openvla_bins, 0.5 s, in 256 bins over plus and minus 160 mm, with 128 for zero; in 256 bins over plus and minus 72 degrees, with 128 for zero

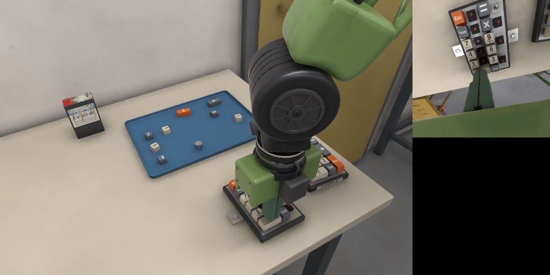R 105 130 480, 5 76 65, 89 -33 32, 0. Base. Camera 452, -5 -76 -65

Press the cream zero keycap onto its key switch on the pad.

129 139 137 128 128 128 3 128 128 128
